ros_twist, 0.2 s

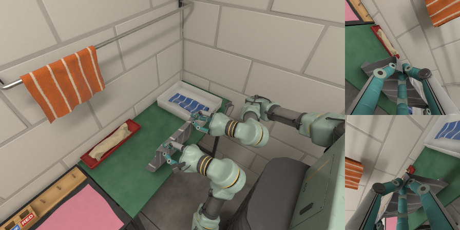R 521 -105 1067, 97 0 -26, -26 0 -97, 0, tips 0 -8 148, 5 5 149, -6 4 148. L 523 76 1064, 97 -1 -26, 26 0 97, 1, tips 0 6 148, 7 -6 148, -8 -6 148. Base. Camera 260 355 1625, 44 -54 -72, -79 -61 -3

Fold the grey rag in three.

right_twist: {linear: {x: 0.000, y: 0.000, z: 0.000}, angular: {x: 0.00, y: 0.00, z: 0.00}}
right_gripper: {position: 0.022}
right_thumb: {thumb_x: 0.000, thumb_y: 0.000, thumb_z: 0.000}
right_index: {index_x: 0.000, index_y: 0.000, index_z: 0.000}
right_middle: {middle_x: 0.000, middle_y: 0.000, middle_z: 0.000}
left_twist: {linear: {x: -0.001, y: 0.001, z: 0.004}, angular: {x: 0.00, y: 0.00, z: 0.00}}
left_gripper: {position: 0.020}
left_thumb: {thumb_x: 0.000, thumb_y: 0.000, thumb_z: 0.000}
left_index: {index_x: 0.000, index_y: 0.000, index_z: 0.000}
left_middle: {middle_x: 0.000, middle_y: 0.000, middle_z: 0.000}
cmd_vel: {linear: {x: 0.000, y: 0.000}, angular: {z: 0.00}}
